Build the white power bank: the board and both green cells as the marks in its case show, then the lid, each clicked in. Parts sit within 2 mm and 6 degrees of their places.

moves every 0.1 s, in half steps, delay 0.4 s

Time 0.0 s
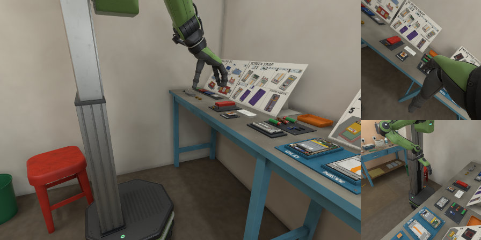C520 R525523426500600500590500544096t515488623i521606624m504606625r487607622e481432358

hold
Rm500498500
Ri498500500m500481499r500489501
Ri496500500m500456485r500458494
Ri495500500m502445462r502437467
Rm502459456r503450448
Ri498500500m502483469r502478458
Rr501496480
Rm500499494r500499493
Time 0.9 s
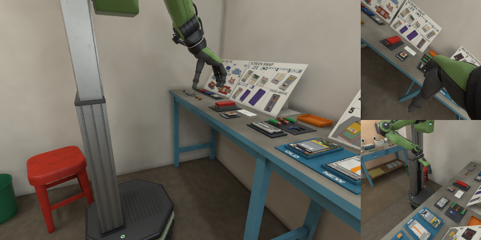C520 R525523426500600500590500544085t515488623i518605624m504572617r487576620e481432358

Rm500500496r500500495
Rr500501496 B500500497
B500500490
B500500480
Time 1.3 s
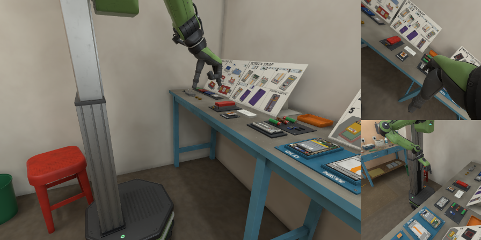C520 R525523426500600500590500544072t515488623i515605624m506544578r490539571e481432358

B500500470
B500500461
R498500499 B500500452
B500500444
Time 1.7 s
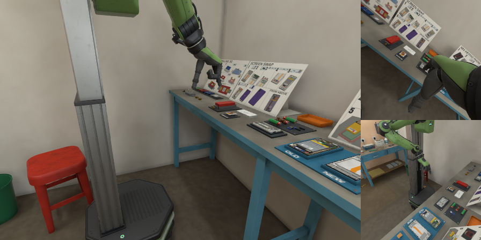C520 R524523424500600500591500542072t515488623i515606624m506544575r490540566e480432357

B500500437
B500500431
B500500425
B500500421
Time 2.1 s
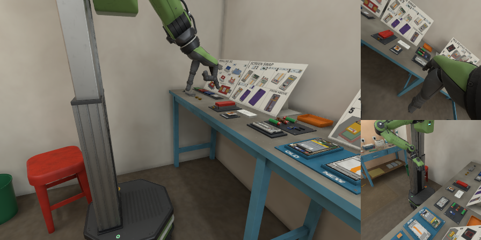C520 R518523412500600500595500531072t515488623i515606624m506544575r490540566e468432352

B500500419
B500500417
B500500416
B500500417
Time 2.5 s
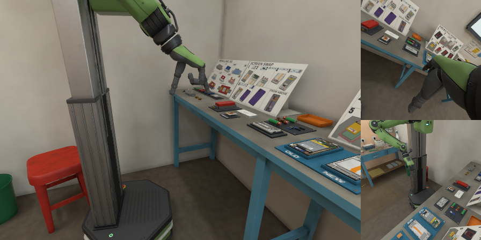C520 R505523393500600500599500511072t515488623i515606624m506544575r490540566e444432345

B500500420
B500500423
R500500500 B500500427
B500500432
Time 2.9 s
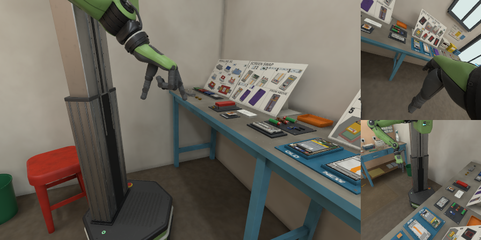C520 R484523375500600500599500486072t515488623i515606624m506544575r490540566e413432343

B500500439
B500500447
B500500455
B500500464
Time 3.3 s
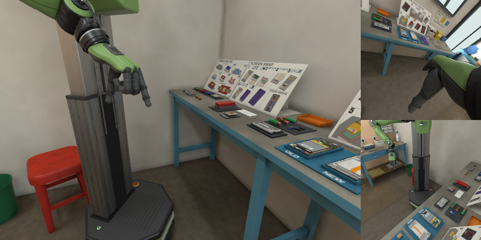C520 R462523363500600500594500465072t515488623i515606624m506544575r490540566e385432348

B500500473
R502498501 B500500483
hold
B507500499
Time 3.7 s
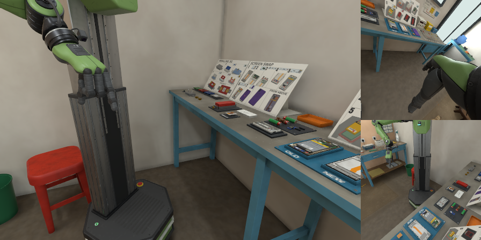C520 R446523358500600500587500451072t515488623i515605624m506544575r490540566e367432355

B518500501
B532500501
B543500501
B553500501
